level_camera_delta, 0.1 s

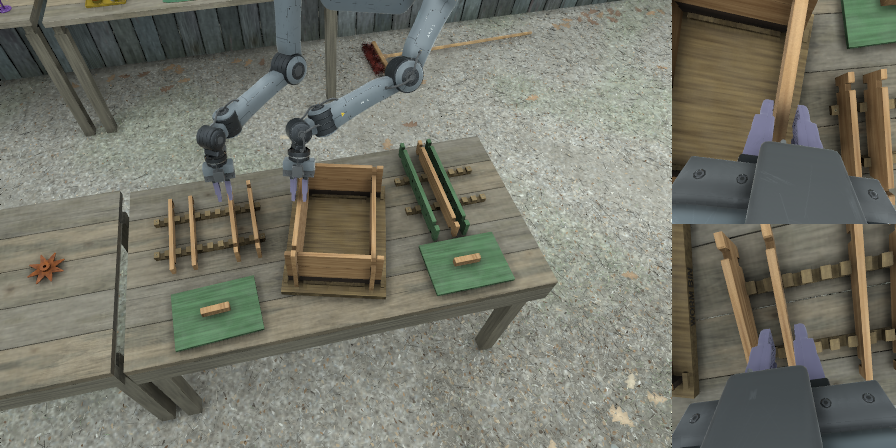R -363 1218 961, 6 94 -33, -98 -1 -20, 24. L -113 1170 921, -2 86 -50, -100 0 5, 24. Base. Camera 1390, 0 82 57, 100 0 0

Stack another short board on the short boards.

R502531498500499500500 L505473502 B500500500
